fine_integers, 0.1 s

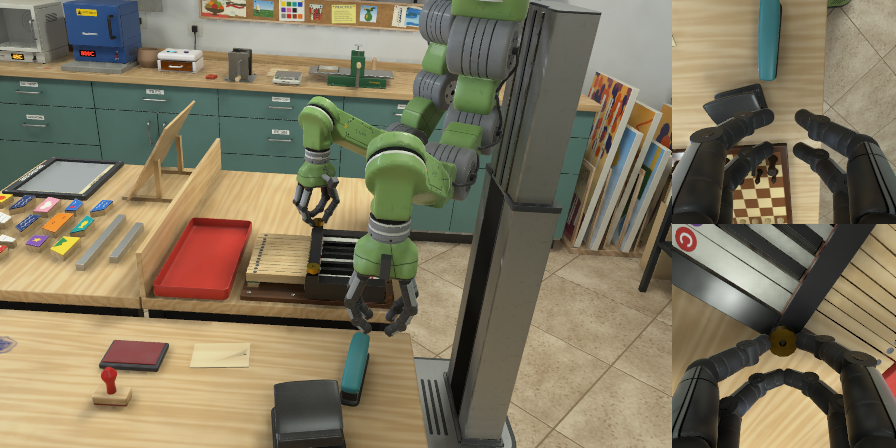R 390 56 84, 0 0 -100, 84 55 0, 19, tips 18 -18 146, 18 17 146, -18 4 141, -18 -5 141. L 264 585 171, 0 0 -100, -100 10 0, 18, tips 19 17 147, 18 -17 146, -18 -17 146, -18 17 146. Base. Camera 345 1278 677, -1 -90 -45, -100 -2 6
38954,5636,8395,14956,27600,28,1883,1766,-1800,14559,1843,1683,14599,-1842,410,14090,-1842,-520,14087,26425,58533,17146,21107,-23242,6,1843,1856,1725,14655,1842,-1717,14629,-1842,-1740,14630,-1842,1730,14610,0,0,0

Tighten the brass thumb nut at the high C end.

38757,5359,8430,17078,26342,4,420,1808,1574,12608,1842,-3021,11256,-1842,-2725,11706,-1842,2599,11796,26431,58482,17174,21110,-23245,-11,1841,1856,1760,14648,1842,-1769,14621,-1842,-1740,14622,-1842,1810,14635,7,-9,-2
